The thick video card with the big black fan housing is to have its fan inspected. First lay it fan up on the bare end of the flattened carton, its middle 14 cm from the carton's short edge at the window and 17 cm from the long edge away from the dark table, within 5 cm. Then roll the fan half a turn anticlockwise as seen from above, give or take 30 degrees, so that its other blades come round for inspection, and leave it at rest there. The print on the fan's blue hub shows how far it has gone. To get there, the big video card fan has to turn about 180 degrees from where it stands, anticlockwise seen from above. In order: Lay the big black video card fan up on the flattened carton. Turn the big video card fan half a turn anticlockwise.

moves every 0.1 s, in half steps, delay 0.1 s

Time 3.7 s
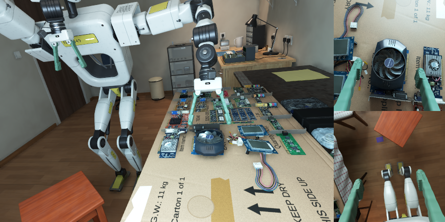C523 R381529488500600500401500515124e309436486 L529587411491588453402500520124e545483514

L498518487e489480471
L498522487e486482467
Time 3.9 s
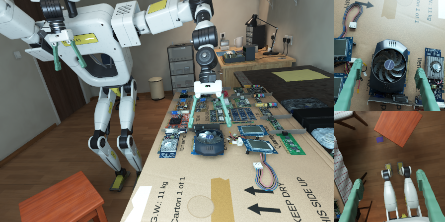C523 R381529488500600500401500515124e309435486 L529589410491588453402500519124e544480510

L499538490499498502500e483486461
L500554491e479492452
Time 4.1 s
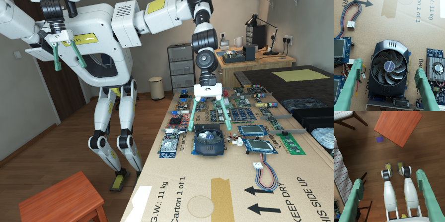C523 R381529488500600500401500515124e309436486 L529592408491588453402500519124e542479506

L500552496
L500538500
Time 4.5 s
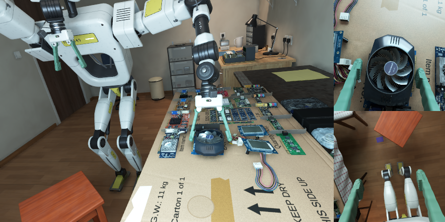C523 R381529488500600500401500515124e309435486 L529601408491588453402499519124e539480500

hold
L500500500500500500472
hold
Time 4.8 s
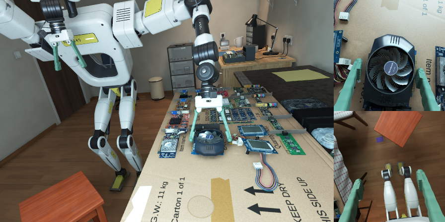C523 R381529488500600500401500515124e309435486 L529601408491588453402499519124e539480500

hold
hold
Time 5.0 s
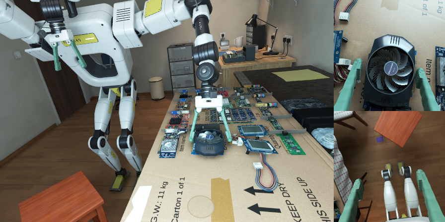C523 R381529488500600500401500515124e309436486 L529601408491588453402499519119e539480500

hold
hold
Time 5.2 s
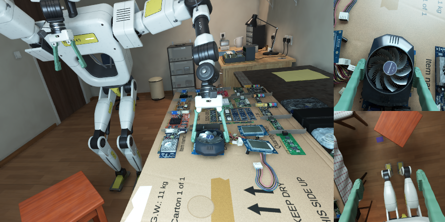C523 R381529488500600500401500515124e309436486 L529601408490588453402499519106e539480500

hold
hold
L500484500
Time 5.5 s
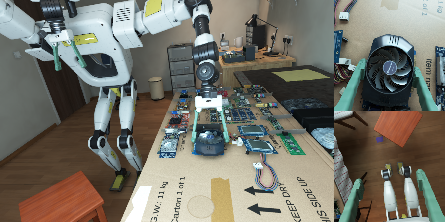C523 R381529488500600500401500515124e309436486 L529601408490588453402499519105e539480500

L499464497
L493444480
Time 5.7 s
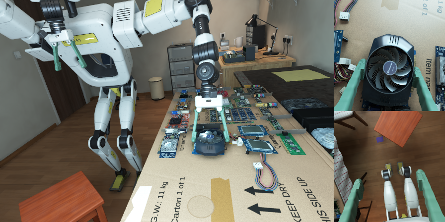C523 R381529488500600500401500515124e309436486 L529600408491588453402499518105e540480501

L486434463
L478450436e464460446
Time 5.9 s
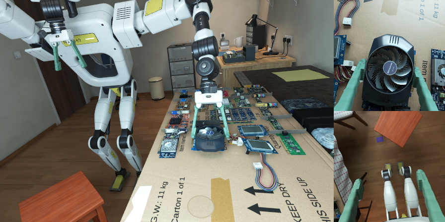C523 R381529488500600500401500515124e309436486 L528593405490588453402499519105e539476501

L471478416e445474413
L467496407499500497500e438490409
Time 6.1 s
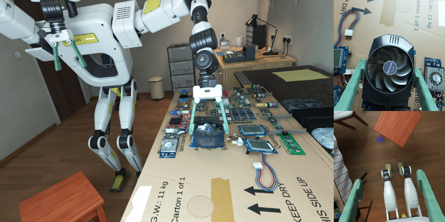C523 R381529488500600500401500515124e310435486 L525588397490588453402499519105e533472491

L465498401
L463496400
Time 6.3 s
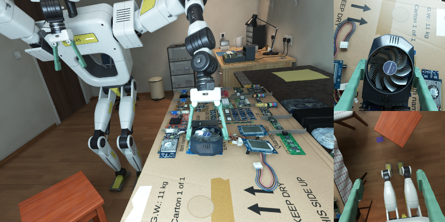C523 R381529488500600500401500515124e310436486 L522588386491588453402500519105e525473481

L463494400
L466498399
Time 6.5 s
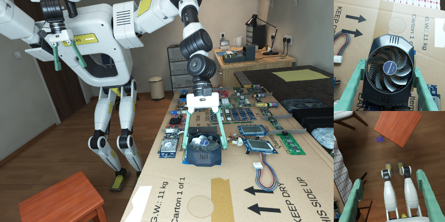C523 R381529488500600500401500515124e309436486 L517588375491588453402500519105e518476472

L466502399
L471516416
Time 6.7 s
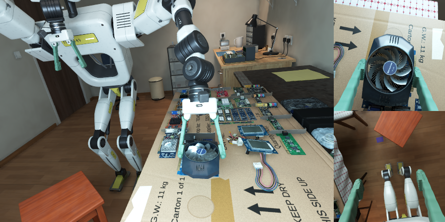C523 R381529488500600500401500515124e309436486 L513589364491588453402500519105e509481464

L479534438
L491542466497498501500
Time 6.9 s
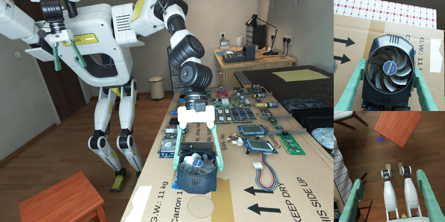C523 R381529488500600500401500515124e309436486 L510591355491588453402500519105e502489459

L499542486
L504532497
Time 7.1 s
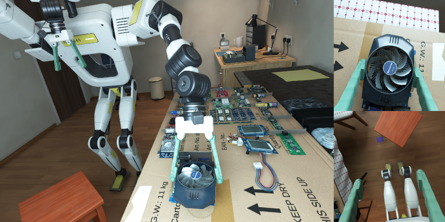C523 R381529488500600500401500515124e309436486 L509597352491588453402499518105e499495457

L504520500
L503508499
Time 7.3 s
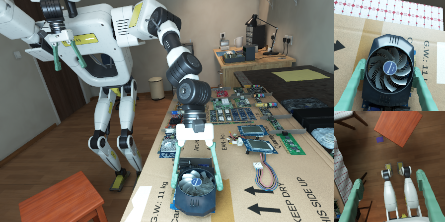C523 R381529488500600500401500515124e309436486 L509600352491588453402499518105e499497457

hold
hold
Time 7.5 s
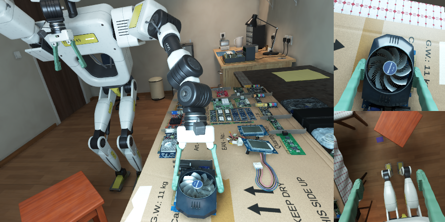C523 R381529488500600500401500515124e309436486 L509601352491587452402499518105e499498457

hold
L500498500
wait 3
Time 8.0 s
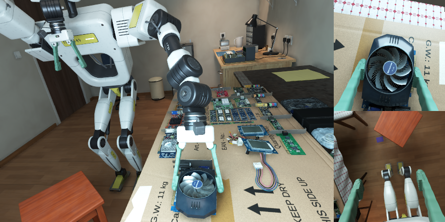C523 R381529488500600500401500515124e309436486 L509601352491587452402499518105e499498457

L500500500500500500518
hold
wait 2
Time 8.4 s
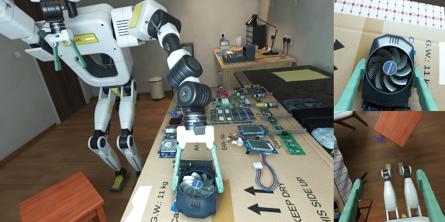C523 R381529488500600500401500515124e309436486 L509601352491587452402499518109e499498457

hold
hold
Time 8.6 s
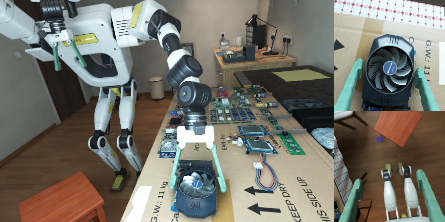C523 R381529488500600500401500515124e309436486 L509601352491587452402499518123e499498457

L500498500
L500486500
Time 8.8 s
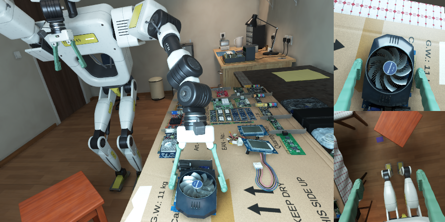C523 R381529488500600500401500515124e309436486 L509601352491587452402499518123e499498457

L502470501
L501458503
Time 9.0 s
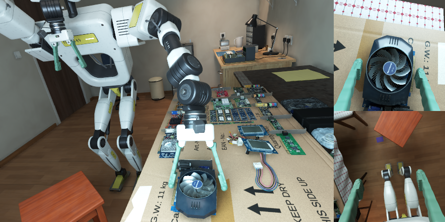C523 R381529488500600500401500515124e309436486 L509598352491587452402500518123e500495458

L495454502
L479466497
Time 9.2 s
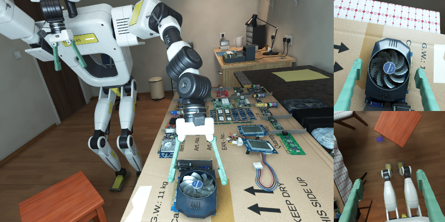C523 R381529488500600500401500515124e309436486 L509592352491587452402499518123e501490458

L462484495
L455498494
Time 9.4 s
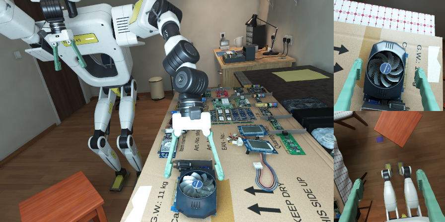C523 R381529488500600500401500515124e309436486 L505590352491587452402499518123e500488458

L462506495
L479516497
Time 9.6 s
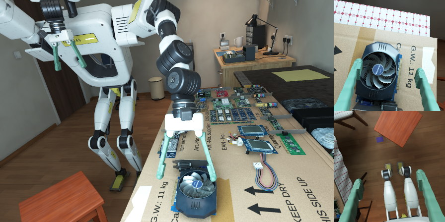C523 R381529488500600500401500515124e309436486 L500591351491587452402500518123e498487457

L493522501
L498518499
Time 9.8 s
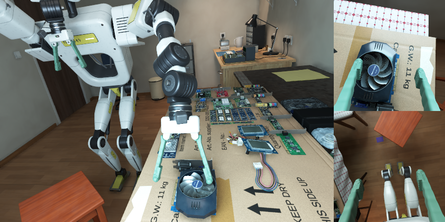C523 R381529488500600500401500515124e309436486 L499593351491588452402500518123e498489457

L498510499
L499508502
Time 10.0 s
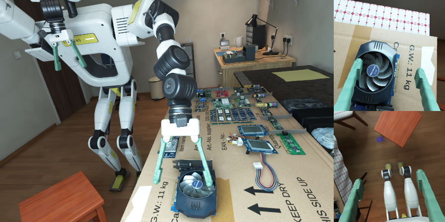C523 R381529488500600500401500515124e309436486 L499594351491587452402500518124e497490456

hold
L499508502502500501500
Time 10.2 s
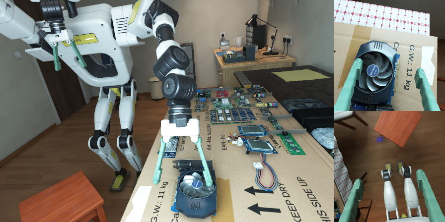C523 R381529488500600500401500515124e309436486 L499594351492587452402500518124e497490456

hold
hold
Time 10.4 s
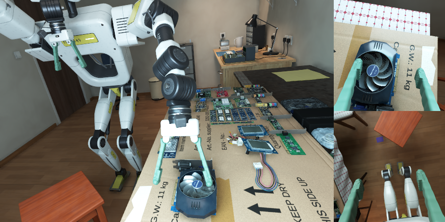C523 R381529488500600500401500515124e309436486 L499594351492587452402501518124e497490456

L500506509
L499506518
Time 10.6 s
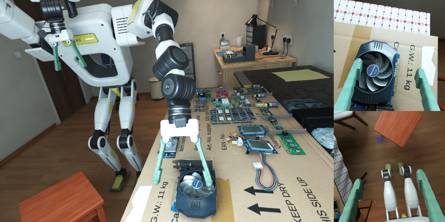C523 R381529488500600500401500515124e309436486 L499594351492587452402501518124e497489456

L496506523
L492506527
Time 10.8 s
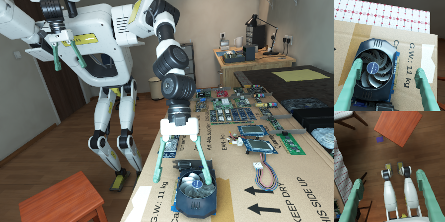C523 R381529488500600500401500515124e309436486 L499594354492587452402501518124e499487458

L487506527
L482506524
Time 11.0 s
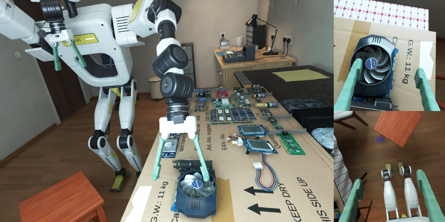C523 R381529488500600500401500515124e309436486 L497594356492587452402501518124e501485459

L478506520
L474506513
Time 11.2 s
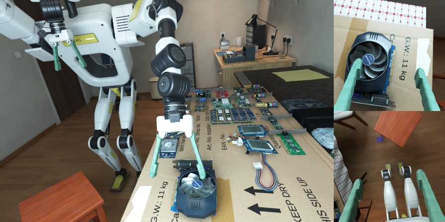C523 R381529488500600500401500515124e309436486 L495594358492587452402501518124e502483460

L471506507
L470506500
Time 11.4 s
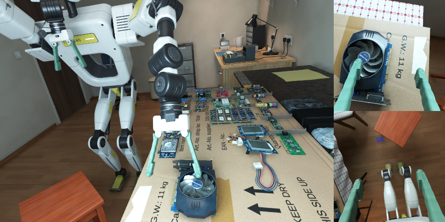C523 R381529488500600500401500515124e309436486 L493594359492587452402501518124e502483460

L472506494
L475506487
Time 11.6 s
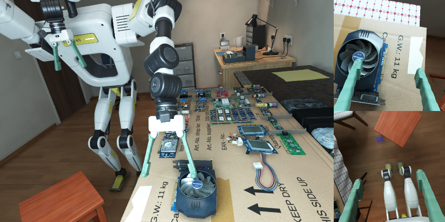C523 R381529488500600500401500515124e309436486 L489594359492588452402501518124e500482459

L478508481
L485508478
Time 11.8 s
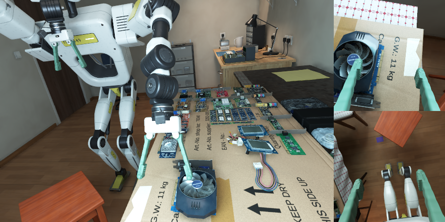C523 R381529488500600500401500515124e309436486 L486594356492588452402501518124e498483457

L491508479
L496506482
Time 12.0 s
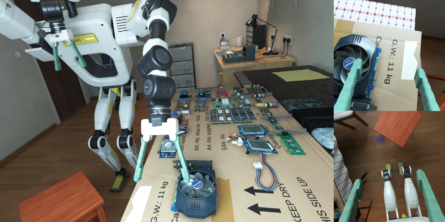C523 R381529488500600500401500515124e309436486 L485594354492588452402501518123e495484456

L500506488
L502506492
